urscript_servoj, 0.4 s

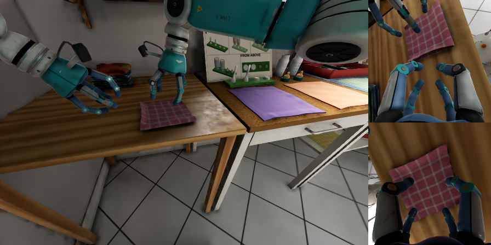R joints 68 19 -49 66 -110 87 -66, 540 -36 825, -1 26 -97, 45 -86 -23, 83, tips 0 -48 123, 48 0 123, 0 48 123, -48 0 123. L joints 33 22 -16 102 54 -89 68, 502 122 838, 25 -57 -79, -89 -46 5, 39, tips 0 26 123, 26 0 123, 0 -27 123, -26 0 123. Torso joints 391. Base. Head -11 37. Camera 163 -17 996, 78 -16 -61, -20 -98 0
servoj([1.1814, 0.3299, -0.8604, 1.1496, -1.9206, 1.5215, -1.1517]) # right
rq_move(87) # right
set_thumb([0.000, -0.048, 0.123]) # right
set_index([0.048, 0.000, 0.123]) # right
set_middle([0.000, 0.048, 0.123]) # right
set_ring([-0.048, 0.000, 0.123]) # right
servoj([0.5835, 0.3867, -0.2777, 1.7849, 0.9488, -1.5449, 1.1816]) # left
rq_move(175) # left
set_thumb([0.000, 0.026, 0.123]) # left
set_index([0.026, 0.000, 0.123]) # left
set_middle([0.000, -0.027, 0.123]) # left
set_ring([-0.026, 0.000, 0.123]) # left
set_torso([0.391])
set_base([0.000, 0.000, 0.0000])
set_head([-0.1997, 0.6489])

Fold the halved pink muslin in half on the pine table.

servoj([1.2482, 0.2599, -0.9785, 1.0681, -1.9545, 1.5633, -1.3430]) # right
rq_move(85) # right
set_thumb([0.000, -0.049, 0.123]) # right
set_index([0.049, 0.000, 0.123]) # right
set_middle([0.000, 0.049, 0.123]) # right
set_ring([-0.049, 0.000, 0.123]) # right
servoj([0.4469, 0.4183, -0.3017, 1.9762, 0.8941, -1.4438, 1.0816]) # left
set_thumb([0.000, 0.025, 0.123]) # left
